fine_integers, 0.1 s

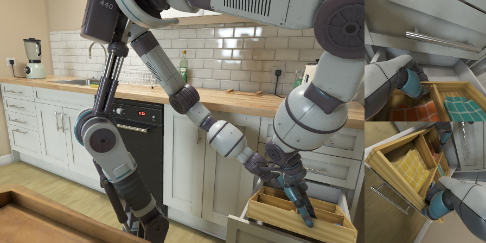R 434 -491 645, -8 -66 -75, 79 42 -46, 1, tips 20 48 153, 27 69 155, 6 70 154. L 705 -237 517, 31 -65 -69, -77 -60 22, 0, tips 21 -48 153, 30 -69 154, 6 -69 154. Base. Camera -232 -866 1128, 46 85 -25, 88 -47 3
43388,-49086,64513,12389,24324,-9795,72,2026,4823,15283,2725,6879,15545,573,6991,15423,70471,-23662,51727,22954,-9867,8032,20,2142,-4818,15296,2962,-6860,15402,620,-6898,15362,0,0,0

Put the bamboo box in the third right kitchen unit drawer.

43357,-49099,64628,12445,24318,-10051,0,2327,7415,14234,2878,4477,14525,571,6286,15110,70601,-23322,51422,22996,-9846,7996,0,2460,-7423,14201,2957,-5295,14654,663,-6364,15107,0,1,-2
